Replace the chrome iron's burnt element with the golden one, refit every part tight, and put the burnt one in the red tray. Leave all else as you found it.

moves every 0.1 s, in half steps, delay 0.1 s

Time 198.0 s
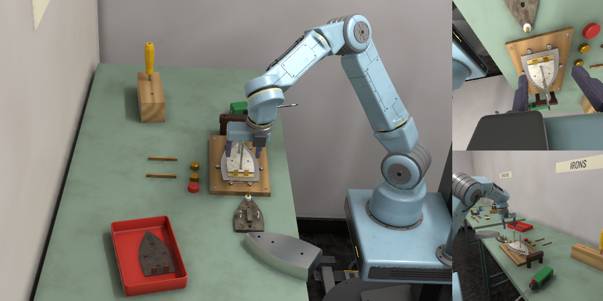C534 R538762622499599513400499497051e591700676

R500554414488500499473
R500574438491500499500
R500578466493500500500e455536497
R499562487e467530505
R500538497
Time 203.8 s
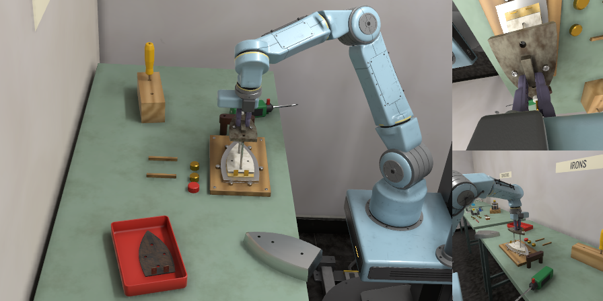C534 R532757657499600506400500495011e603698694

hold
hold
R500526500
R500556500498500499500e482518522
R500568500e476524527
R503562500
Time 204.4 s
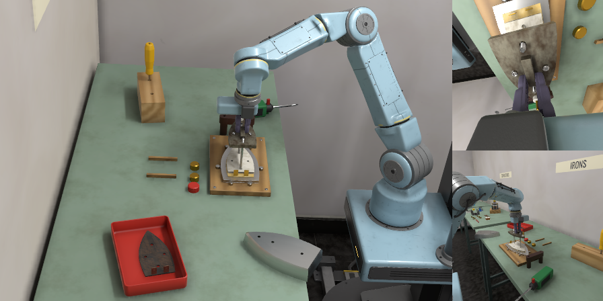C534 R532766657500600505400500495011e599701698

R503546500499498502500
R501528498
R501516498
R500514497
R500514497
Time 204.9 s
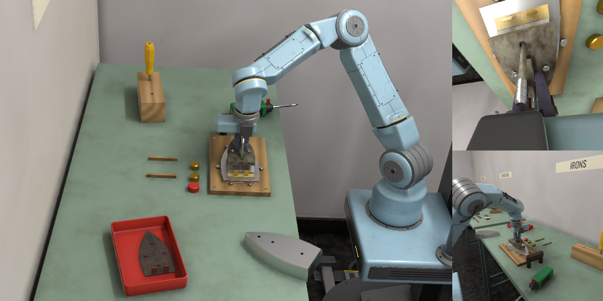C534 R532776657499600505400500494011e597704700

R501514498
R501512498
R501512498
R500506497
hold
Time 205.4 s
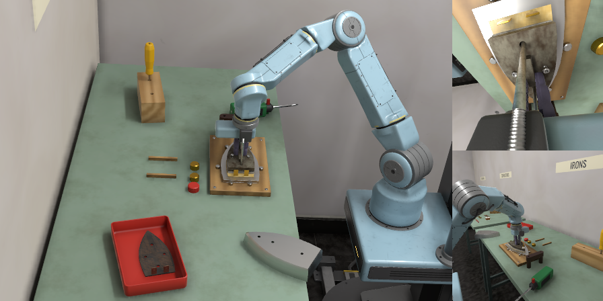C534 R532780657499600504400500494011e595705701

hold
R501502498500500500510
R501502498500500500505
hold
hold
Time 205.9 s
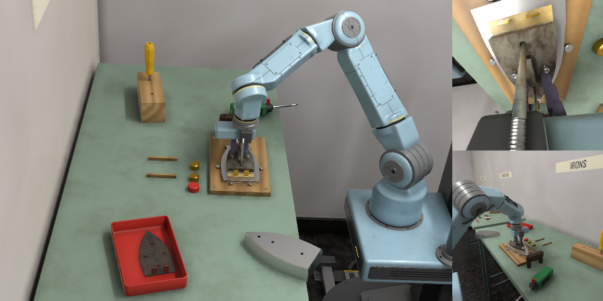C534 R532781657499600504400500495021e595705701

hold
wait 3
R501496498
R503486500
R503464500
R501448498
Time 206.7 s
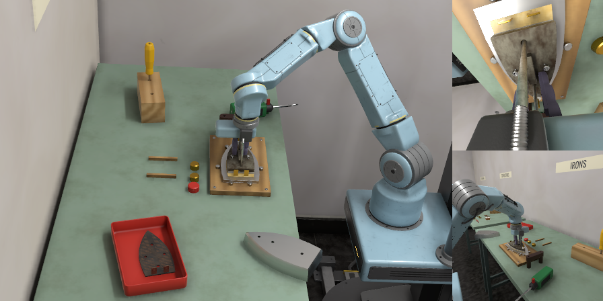C534 R532777657499600504400500494017e597704700

R500440500e518482488
R499434502e519482487
R500420503e524480480
R500410500e523478475
R500418500e518482476
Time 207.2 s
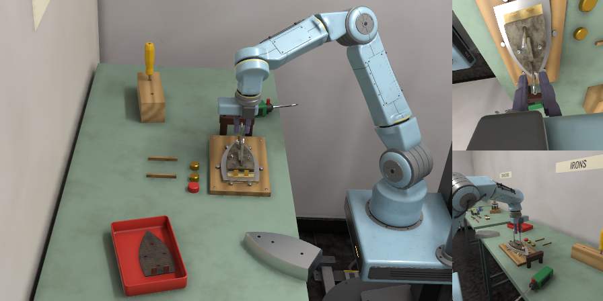C534 R532759657499600504400499494017e602699697

R500440500e511488481
R500468500e505494489
Re498498496
hold
hold
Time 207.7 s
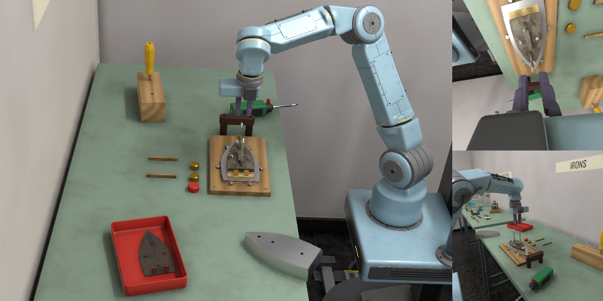C534 R532748657499600504400500494017e605696693

B500499500
R500500500 B500491500
B500478500
B500470500
B500472500
B500484500
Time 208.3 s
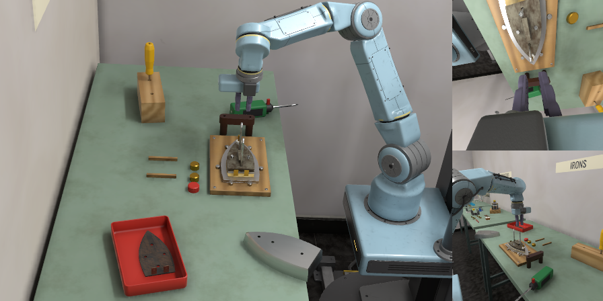C534 R532748667499600504400500494017e605696704

hold
hold
hold
hold
hold
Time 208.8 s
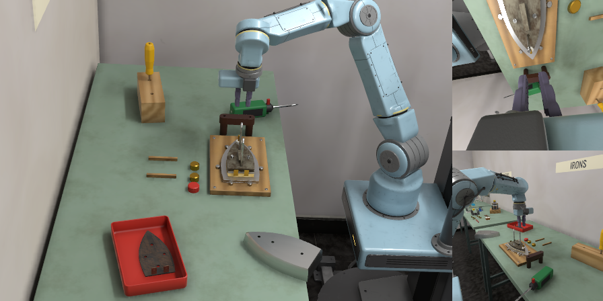C534 R532748669499600504400500494017e604696705

hold
R502512531513522499540
R507526566526546499540
R509538593535564493539
R512544610541574488500e477508494
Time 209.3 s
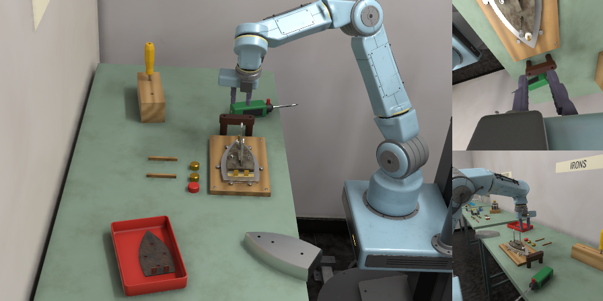C534 R533754681506598520403501524042e605695702

R515546617543580482500e459522502
R519544614539582476500e444532509
R518546612535582468500e432544515
R517546606530578465500e426556521
R516554588522568466500
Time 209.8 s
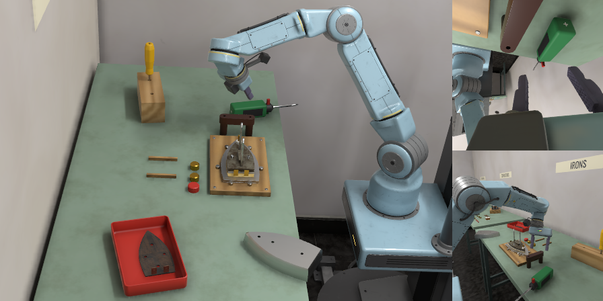C534 R537765709546583532441501581057e594702704

R512558565514552473500
R506552536507530483500
R502540511
R500520500
R500506500
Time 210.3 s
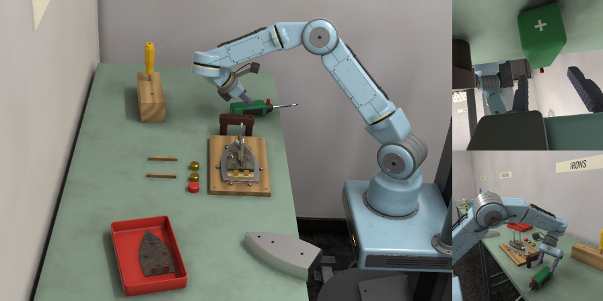C534 R539778721568571521471500596057e582714710

hold
hold
R498520499
R498540499
R497548500e490524525
R499544502
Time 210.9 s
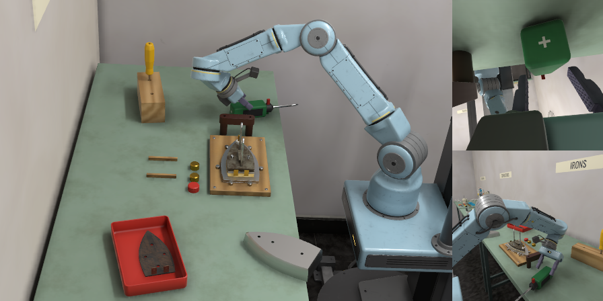C534 R539782721568571521470500595057e580716712

R498534503
R498522506
R499510504
hold
hold
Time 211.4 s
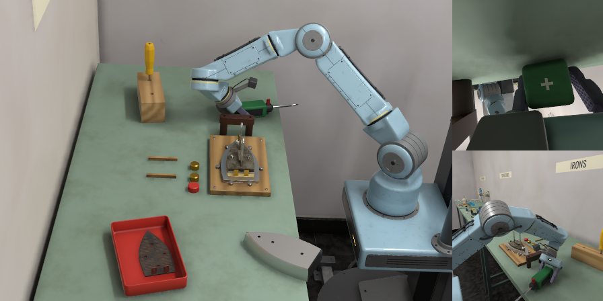C534 R538790722568571521471500596057e578721716

R500500500500500500460
R500500500500500500460
R500500500500500500460
R500500500500500500460
R500500500500500500490
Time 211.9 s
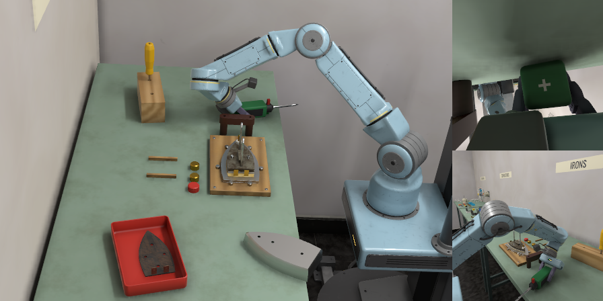C534 R538790722568571521470500596042e578721716

R500500500500500500490
R500500500500500500490
hold
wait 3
R499468494499500504500
R499440484499500509500
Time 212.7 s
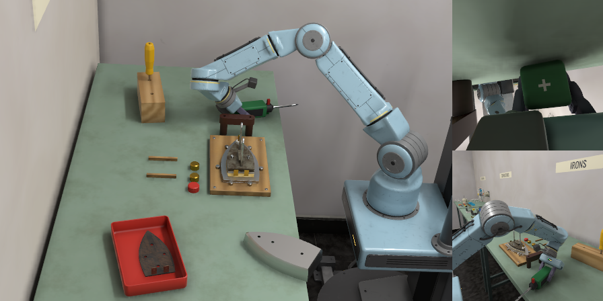C534 R538788722567571520470501595041e579719715

R500430463494498523500
R498440442490496535500e560448499
R499444433489496539500
R497448432488498538500
R497448432486498539500
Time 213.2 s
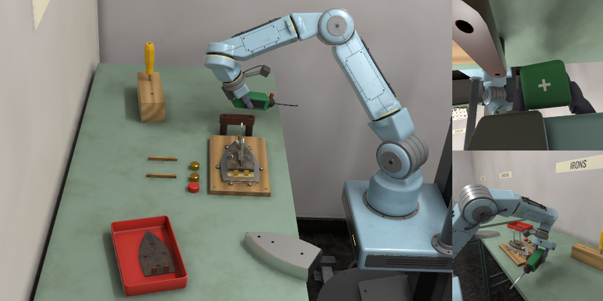C534 R538773709545588516468500595041e591708713

R497448432486496539500
R499446430486496539500e565460488
R496446430485496538500e565464485
R496446433485498538500e565464478
R496446430485498538500
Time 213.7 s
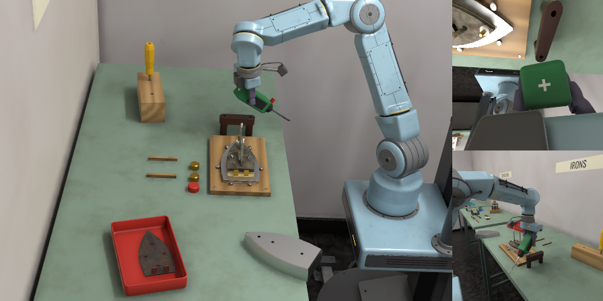C534 R537759690509600503465500593041e609696709

R497444432484496540500
R497444432484496540500
R497444432485496538500e564476469
R497444432485496538500e560482479
R496442433484496540500e555486488
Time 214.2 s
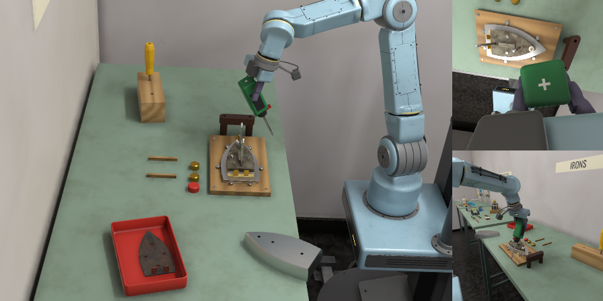C534 R537744670473595488461500592041e627688701

R497440432484496540500e548492498
R497440432484496540500
R498444434483496537500
R500470446485498531500
R499500460488498523500
